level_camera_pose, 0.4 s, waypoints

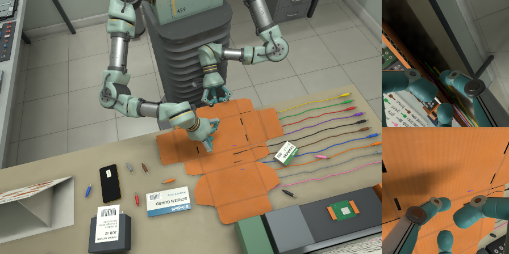R 21 878 440, 42 90 8, 86 -37 -35, 10, tips 0 0 147, 17 9 108, -17 9 108. L 57 915 610, 18 64 -75, -15 77 62, 9, tips 0 0 146, 17 -9 108, -16 -10 108. Base. Camera 944, -6 87 49, 100 7 0
R505720360542590508586463465010t500500500i500500500m500500500 L514729402518564425485577562009t500500500i500500500m500500500 B500500500

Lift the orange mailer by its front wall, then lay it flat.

R502725365541591508571474434010t500499501i500501500 Lt500499500i499500500m500500501
